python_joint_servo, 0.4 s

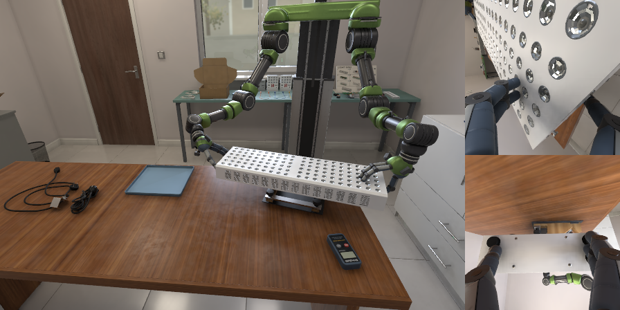R joints 28 35 53 63 -72 157, 681 -321 154, 1 78 -62, -100 -2 -5, 126, tips 0 -75 145, 12 74 146, -12 73 147. L joints 18 39 58 10 -96 -88, 713 295 166, 25 -72 -65, -20 62 -76, 94, tips 0 69 143, 12 -42 148, -12 -43 148. Torso joints 637. Base. Camera 1631 106 704, -83 -33 -45, -35 94 -3
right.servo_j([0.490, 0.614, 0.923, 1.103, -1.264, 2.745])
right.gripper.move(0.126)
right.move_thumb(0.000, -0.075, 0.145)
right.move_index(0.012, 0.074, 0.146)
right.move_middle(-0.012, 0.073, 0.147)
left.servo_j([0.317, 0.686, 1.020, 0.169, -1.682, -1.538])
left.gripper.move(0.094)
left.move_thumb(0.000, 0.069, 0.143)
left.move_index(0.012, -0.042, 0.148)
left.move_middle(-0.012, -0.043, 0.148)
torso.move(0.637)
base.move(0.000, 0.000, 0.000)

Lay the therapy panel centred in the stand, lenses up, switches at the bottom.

right.servo_j([0.489, 0.583, 0.952, 1.166, -1.251, 2.687])
right.move_thumb(0.000, -0.078, 0.144)
right.move_middle(-0.012, 0.075, 0.147)
left.servo_j([0.298, 0.641, 1.103, 0.149, -1.677, -1.524])
left.gripper.move(0.079)
left.move_thumb(0.000, 0.029, 0.145)
left.move_index(0.012, -0.035, 0.148)
left.move_middle(-0.012, -0.036, 0.148)
torso.move(0.639)
